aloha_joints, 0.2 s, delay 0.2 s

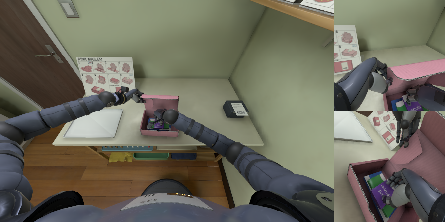R joints 35 14 -61 96 15 -67 37, 512 49 844, 6 4 -100, 88 47 7, 34, tips 16 23 125, 21 72 125, 4 71 125, -13 72 122, -27 74 110. L joints 63 54 -83 99 58 -23 69, 592 136 953, 5 -66 -75, -100 1 -7, 0, tips 15 -44 120, 21 -58 125, 4 -58 124, -13 -56 122, -28 -58 110. Torso joints 745. Base. Head 0 52. Camera 122 1 1450, 62 0 -79, 0 -100 0
[1.107, 0.939, -1.456, 1.727, 1.017, -0.397, 1.196, 0.00, 0.015, -0.044, 0.120, 0.021, -0.058, 0.125, 0.004, -0.058, 0.124, -0.013, -0.056, 0.122, -0.028, -0.058, 0.110, 0.619, 0.245, -1.068, 1.677, 0.256, -1.172, 0.647, 0.35, 0.016, 0.023, 0.125, 0.021, 0.072, 0.125, 0.004, 0.071, 0.125, -0.013, 0.072, 0.122, -0.027, 0.074, 0.110, 0.745, 0.000, 0.000, 0.000, -0.001, 0.907]

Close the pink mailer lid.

[1.108, 0.935, -1.459, 1.740, 0.986, -0.446, 1.204, 0.01, 0.015, -0.043, 0.120, 0.021, -0.059, 0.125, 0.004, -0.059, 0.124, -0.013, -0.056, 0.122, -0.028, -0.059, 0.110, 0.610, 0.245, -1.073, 1.664, 0.245, -1.154, 0.650, 0.36, 0.016, 0.022, 0.125, 0.021, 0.072, 0.125, 0.004, 0.071, 0.125, -0.013, 0.072, 0.122, -0.027, 0.074, 0.110, 0.744, 0.000, 0.000, 0.000, -0.003, 0.907]
